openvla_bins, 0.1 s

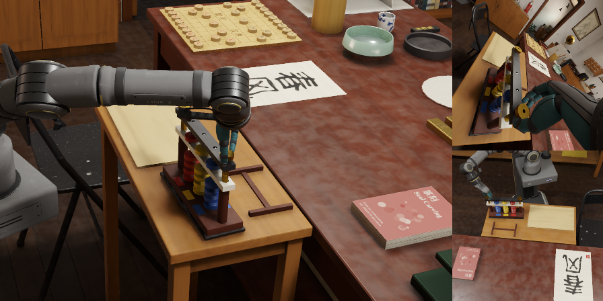R 1 3 1423, -6 85 53, 18 -51 84, 32, tips 13 17 105, 20 62 106, 6 62 106. Base. Camera 944, 6 -85 -53

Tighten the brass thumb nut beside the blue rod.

128 128 128 128 128 128 93 128 130 128 128 126 128 128 125 128 128 128 128
